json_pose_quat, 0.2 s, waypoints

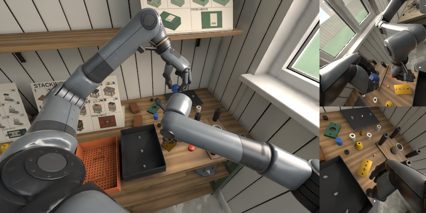R 423 170 131, -39 27 -88, 81 -36 -47, 28, tips 17 25 123, 25 69 125, 6 69 124, -13 40 67. L 519 198 340, -1 0 -100, -17 99 0, 21, tips 16 -26 123, 25 -63 124, 6 -64 124, -14 -43 57. Base. Head 30 42. Camera 123 42 618, 64 37 -67, 50 -87 0
{"right": {"position": [0.423, 0.170, 0.131], "rotation": [0.224, -0.818, -0.521, 0.094], "gripper": 0.028, "thumb": [0.017, 0.025, 0.123], "index": [0.025, 0.069, 0.125], "middle": [0.006, 0.069, 0.124], "ring": [-0.013, 0.040, 0.067]}, "left": {"position": [0.519, 0.198, 0.340], "rotation": [0.006, 0.086, -0.996, 0.002], "gripper": 0.021, "thumb": [0.016, -0.026, 0.123], "index": [0.025, -0.063, 0.124], "middle": [0.006, -0.064, 0.124], "ring": [-0.014, -0.043, 0.057]}, "base": [0.000, 0.000, 0.000], "head": [0.522, 0.733]}

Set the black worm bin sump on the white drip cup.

{"right": {"position": [0.426, 0.207, 0.134], "rotation": [0.174, -0.886, -0.423, 0.075], "thumb": [0.016, 0.025, 0.123]}, "left": {"position": [0.518, 0.198, 0.341], "rotation": [0.005, 0.086, -0.996, 0.003], "gripper": 0.006, "thumb": [0.020, -0.055, 0.113], "index": [0.024, -0.047, 0.118], "middle": [0.006, -0.049, 0.118], "ring": [-0.013, -0.043, 0.057]}}
